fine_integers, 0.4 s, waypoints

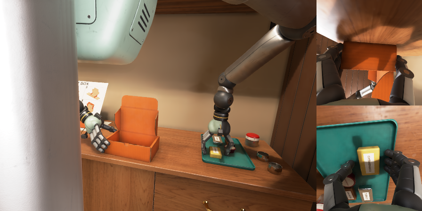R 460 -404 22, 1 1 -100, 15 99 1, 74, tips 0 -47 145, 23 45 147, 0 45 147, -23 45 147. L 440 61 38, -13 -81 -57, 99 -16 0, 122, tips 0 73 145, 23 -67 146, 0 -67 146, -23 -67 146. Base. Camera -232 -190 354, 98 7 -21, 9 -99 6
46009,-40425,2188,2312,31247,138,7419,0,-4657,14518,2303,4487,14651,0,4532,14655,-2303,4515,14670,43970,6139,3781,17840,15208,-9355,12182,0,7268,14549,2303,-6708,14591,0,-6684,14626,-2303,-6672,14638,0,0,0

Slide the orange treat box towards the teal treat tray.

46014,-40426,2191,2310,31246,131,6518,0,-4157,14519,2303,3987,14651,0,4032,14655,-2303,4015,14670,43959,6037,3698,17843,15231,-9357,10671,0,4966,15149,2303,-4987,14921,0,-5058,14936,-2303,-5372,14838,9,-8,-1
